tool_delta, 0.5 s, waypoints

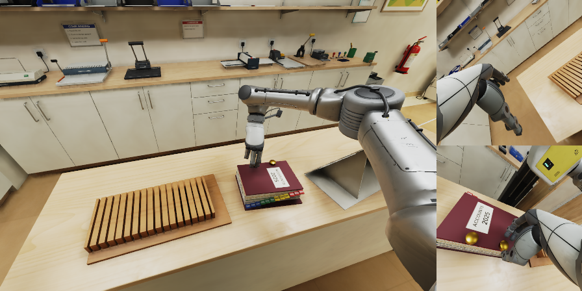R 143 491 532, -2 100 1, -18 0 -98, 32, tips 15 26 134, 26 75 135, 7 75 135, -11 43 71. L -566 209 175, 0 100 0, 21 0 -98, 104, tips 9 10 133, 25 -112 135, 6 -113 135, -11 -113 131. Base. Head -12 38. Camera 586, 0 62 79, 100 0 0

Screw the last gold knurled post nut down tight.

R499501514499502406499t500500500m500500500r500501500 L500500500 B500500500 E500500
